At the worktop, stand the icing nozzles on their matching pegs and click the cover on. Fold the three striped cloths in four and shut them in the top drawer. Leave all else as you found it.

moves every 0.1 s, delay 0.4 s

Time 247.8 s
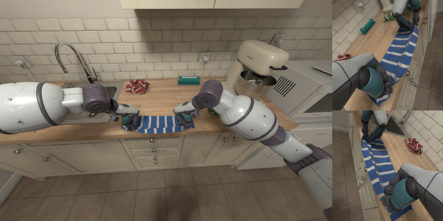C544 R525620350510599489429515569000t522543654i530563655m505561654e632601286 L454620347490599488439485422000t521453654i529435656m506435655e344540278 E495545

R499502512501500502500 L499503511502500498500
R499500513502500502500 L500500512
R499502512 L499501511501500499500
R499501512 L500501511
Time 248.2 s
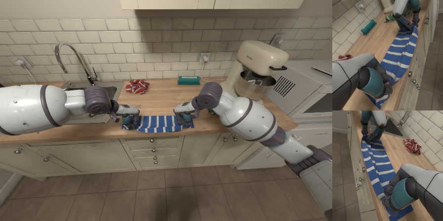C544 R525621353509599491429512569000t522543654i530563655m505561654e632601286 L454622350492599490439487422000t521453654i529435656m506435655e344541278 E495545

R498500512 L500501511
R498500511 L500501512
R498501511 L500501511
R498500510501500501500 L501501510e503496506
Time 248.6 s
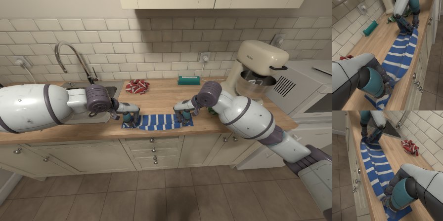C544 R525622359507600493428510569000t522543654i530563655m505561654e630601288 L454622355494600492438490422000t521453654i529435656m506435655e345542280 E495545

R498500509 L501500509501500500500
R499500507 L501500508
R500501505 L500501505
hold
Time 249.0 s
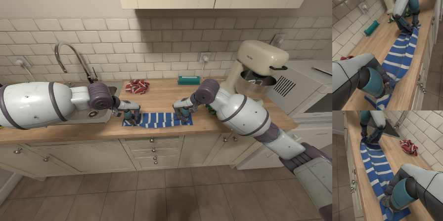C544 R524622364506600493428509569000t522543654i530563655m505561654e628602290 L454623360494600492438490422000t521453654i529435656m506435655e347541282 E495545

L500500501
hold
R500500500
hold
